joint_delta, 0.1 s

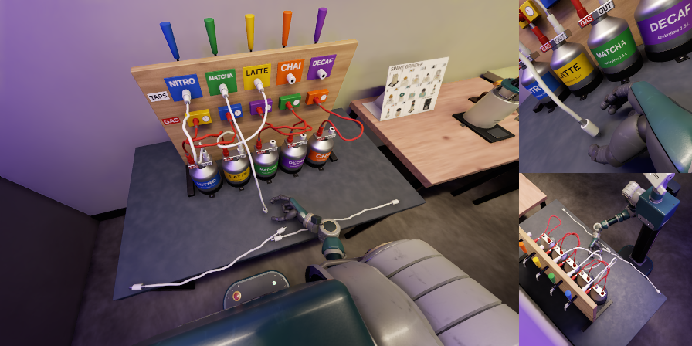R joints -25 1 23 98 90 -55 -23, 368 -156 36, 27 88 -39, 96 -28 4, 56, tips 15 11 124, 24 82 126, 6 82 125, -10 40 66, -22 39 59. Torso joints 731. Base. Head -16 56. Camera 119 -22 721, 54 -15 -83, -28 -96 0

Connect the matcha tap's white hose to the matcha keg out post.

R498509481500504521502497t500503500i500498500m500498500r500501500l501500499 B500500500
